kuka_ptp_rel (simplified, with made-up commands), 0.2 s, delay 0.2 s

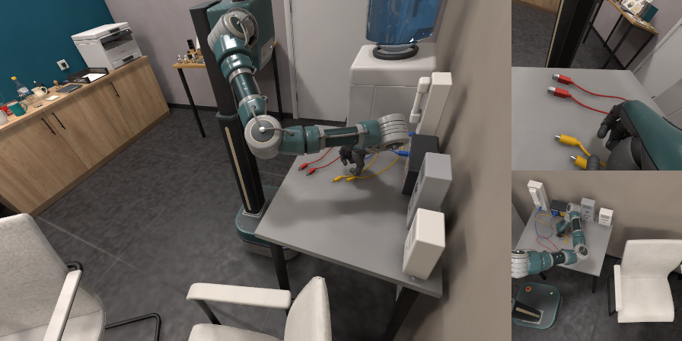R joints 38 44 -43 79 89 -105 -100, 439 -239 42, -11 -8 -99, -61 80 0, 13, tips 18 27 107, 17 67 108, 7 43 75, -9 40 66, -21 39 60. Torso joints 749. Base. Camera 473 -906 624, -38 67 -64, 92 36 -17

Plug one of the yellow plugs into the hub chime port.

PTP_REL {A1 1.24, A2 -0.19, A3 -2.44, A4 -0.27, A5 -0.34, A6 -0.56, A7 -2.82}
SET_torso({t1 -0.9})
